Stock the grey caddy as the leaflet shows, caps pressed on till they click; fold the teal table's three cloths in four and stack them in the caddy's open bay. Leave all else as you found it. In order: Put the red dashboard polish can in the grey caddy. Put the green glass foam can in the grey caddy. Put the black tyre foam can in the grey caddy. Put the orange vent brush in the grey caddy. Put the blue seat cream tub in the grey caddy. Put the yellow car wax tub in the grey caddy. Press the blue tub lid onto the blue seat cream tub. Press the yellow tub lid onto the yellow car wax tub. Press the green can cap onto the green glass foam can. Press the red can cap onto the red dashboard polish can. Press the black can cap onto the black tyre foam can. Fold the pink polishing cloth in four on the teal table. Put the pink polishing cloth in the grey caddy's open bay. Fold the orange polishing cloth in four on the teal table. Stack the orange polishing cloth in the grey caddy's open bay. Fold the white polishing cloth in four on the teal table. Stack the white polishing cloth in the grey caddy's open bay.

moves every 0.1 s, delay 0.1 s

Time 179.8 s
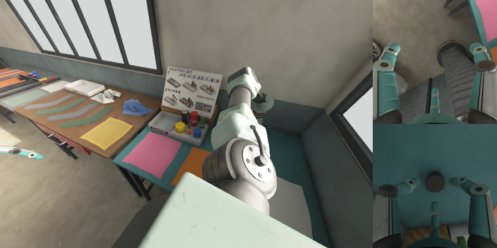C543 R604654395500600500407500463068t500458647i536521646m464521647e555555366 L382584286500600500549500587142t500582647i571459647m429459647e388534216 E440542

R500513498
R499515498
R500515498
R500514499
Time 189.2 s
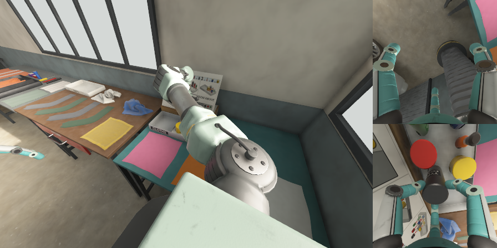C543 R500630429500600500407500463045t500470646i527516645m473515646e486551363 L382584287500600500549500587142t500582647i571459647m429459647e389534217 E440542

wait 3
R502510499
R502507498
R502505498
R502503499
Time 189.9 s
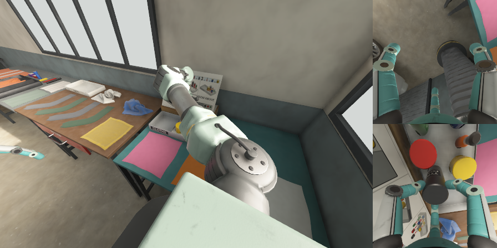C543 R500630429500600500407500463045t500470646i527516645m474515645e486551363 L382584287500600500549500587142t500582647i571459647m429459647e389534218 E440542

R501502499
R501500498
R501498498
R501496498
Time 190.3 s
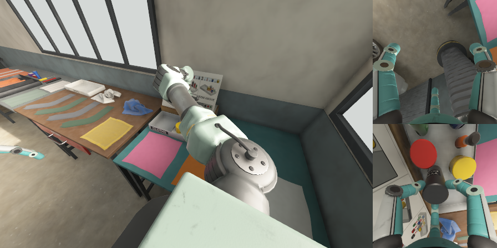C543 R500629428500600500407500463045t500470646i527516645m474515646e486551362 L382584287500600500549500587142t500582647i571459647m429459647e389534217 E440542

R501494498
R501493498
R501493498
hold
